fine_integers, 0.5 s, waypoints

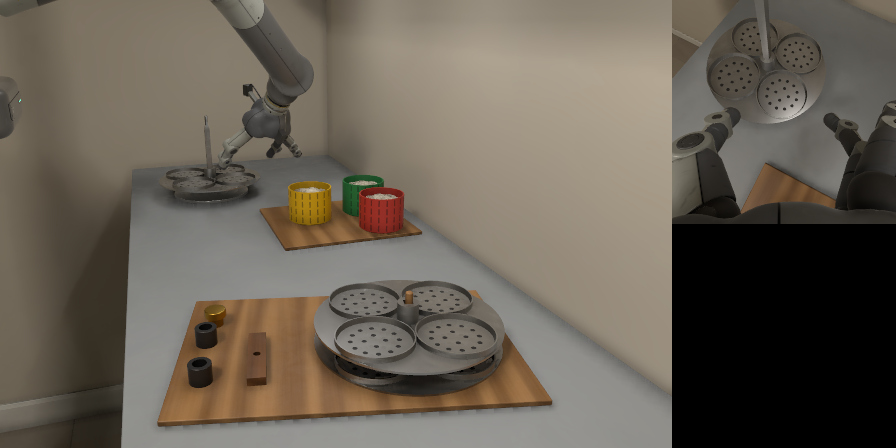R 630 250 119, -19 62 -76, 94 33 3, 116, tips 0 -73 176, 30 125 157, 0 67 178, -30 125 157. Base. Camera 277 -1125 434, 37 87 -33, 92 -39 -1
63037,24978,11899,-14427,-20653,-5735,11614,0,-7281,17625,3034,12481,15693,0,6664,17795,-3034,12459,15700,0,0,0

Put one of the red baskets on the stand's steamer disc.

70504,13040,12264,-21022,-16899,-6809,10417,0,-6520,17558,3034,12436,15682,0,6309,17839,-3034,12480,15629,0,0,-1
